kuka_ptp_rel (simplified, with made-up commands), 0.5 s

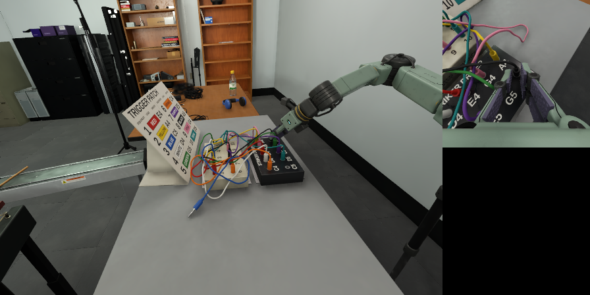R joints 85 101 -88 132 -122 81 90, 698 -204 76, 55 -39 -74, -60 -80 -2, 16. Torso joints 599. Base. Camera 721 558 447, 22 -84 -49, -97 -22 -6

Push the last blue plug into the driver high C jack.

PTP_REL {A1 0.80, A2 0.91, A3 2.32, A4 1.81, A5 2.11, A6 1.37, A7 0.46}
GRIP(20.0)
